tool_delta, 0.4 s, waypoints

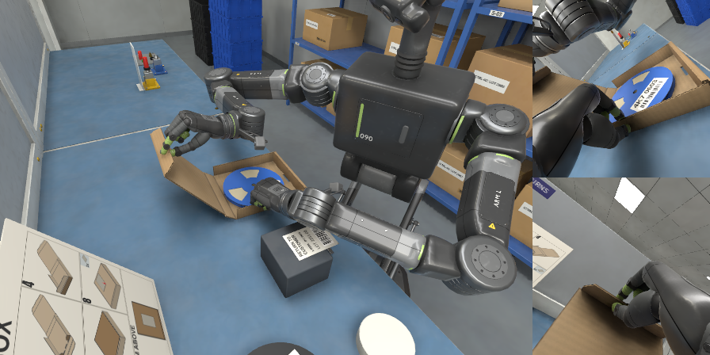R -213 380 563, -74 49 -45, -42 -87 -25, 0, tips 15 40 123, 16 53 125, 7 45 63, -10 43 56, -22 42 51. L 7 558 581, -26 91 33, 56 42 -71, 0, tips 16 -41 124, 17 -54 125, 6 -45 62, -10 -43 56, -22 -42 51. Base. Camera 1386, 1 62 78, 100 -2 0

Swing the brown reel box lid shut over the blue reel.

R509510516500500500500t500509497i502491496m500500500r500500500l500500500 L479505497500500500500t504486495i502515494m500500500r500500500l500500500 B479500500
